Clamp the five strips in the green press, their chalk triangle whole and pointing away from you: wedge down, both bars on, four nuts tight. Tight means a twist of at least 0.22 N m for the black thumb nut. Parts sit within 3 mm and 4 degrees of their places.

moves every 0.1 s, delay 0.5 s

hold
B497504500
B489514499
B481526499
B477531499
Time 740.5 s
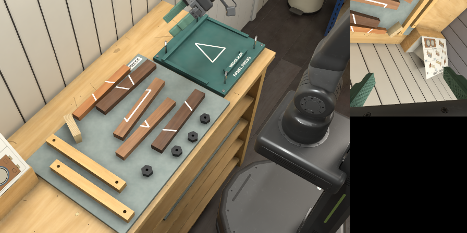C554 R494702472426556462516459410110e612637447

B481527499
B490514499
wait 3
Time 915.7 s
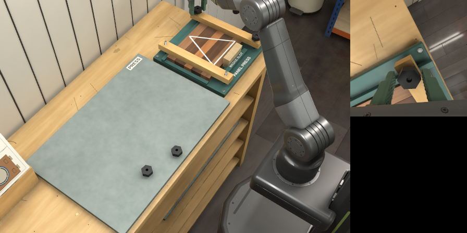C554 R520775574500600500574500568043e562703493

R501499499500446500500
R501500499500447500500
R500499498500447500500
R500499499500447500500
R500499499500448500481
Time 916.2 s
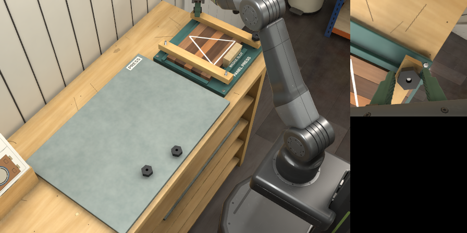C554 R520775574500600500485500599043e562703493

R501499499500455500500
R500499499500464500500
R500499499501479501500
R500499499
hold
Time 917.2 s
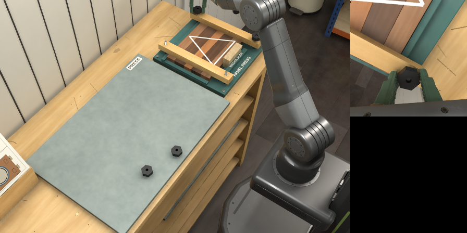C554 R521775575500600500400500500034e562703492

R500499499500525500500
R500499499500539500500
R500499499500548500500
R500499499500553500500
R500499499500554500500
R500499499500554500500
R500499499500554500500
R500499499500554500500
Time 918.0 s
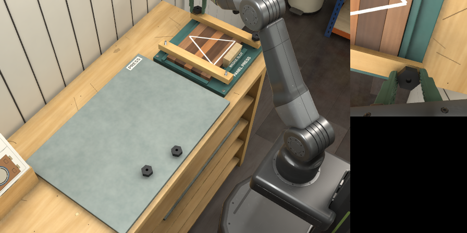C554 R520775575500600500409500542034e562703493

R500499499500554500500
R500499499500555500500
R500499498500555500500
R500499498500554500500
R500499498500551500500
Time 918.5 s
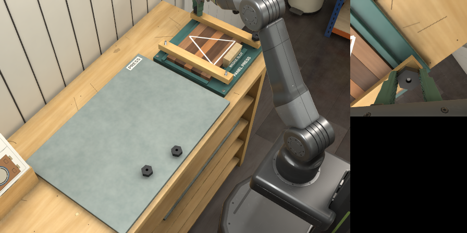C554 R520775575500600500485500599034e562704493

R500499498500539500500
R500499498500526500500
R500499498500520500500
R500499498500518500500
R500499498500518500500
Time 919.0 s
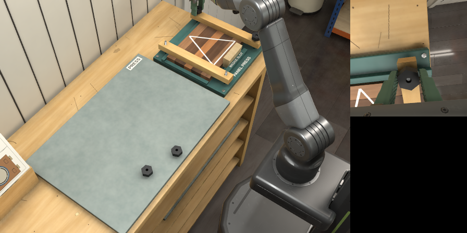C554 R520775575500600500574500567034e562703493

R500499498500520500500
R500499498500532500500
R500499498500546500500
R500499498500553500500
R500499498500553500500
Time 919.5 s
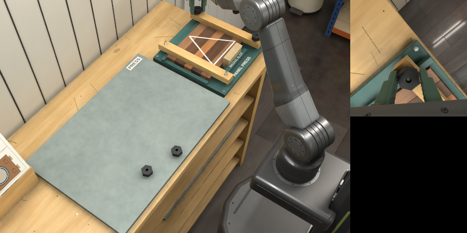C554 R520776575500600500596500526034e562703493

R500499498500545500500
R500499498500535500500
R500499498500521500500
hold
hold
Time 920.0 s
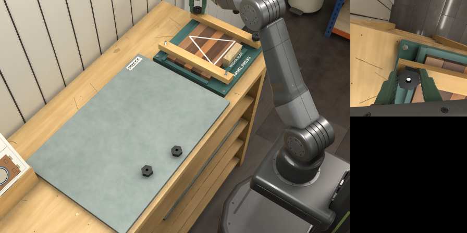C554 R521776575500600500589500455034e562703493

hold
R500499498500509500500
R500499498500519500500
R500499498500523500500
R500499498500523500500
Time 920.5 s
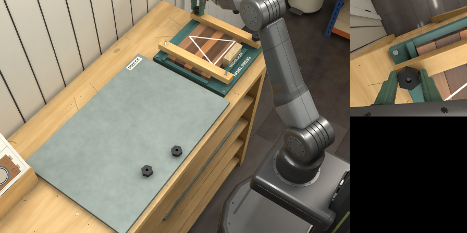C554 R521776575500600500562500421034e562703493

R500499498500523500500
R500499498500524500500
R500499498500524500500
R500499498500524500500
R500499498500524500500
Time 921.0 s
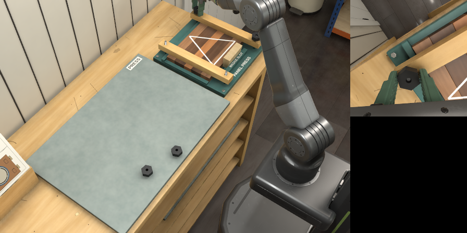C554 R521776575500600500539500408034e562703493

R500499498500525500500
R500499499500525500500
R500499498500524500500
R500499498500519500500
R501499498500513500500
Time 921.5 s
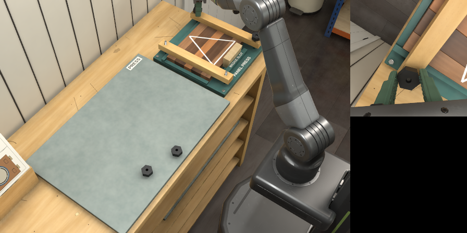C554 R521776575500600500498500400034e562703493

R500499499500497500500
hold
hold
hold
hold
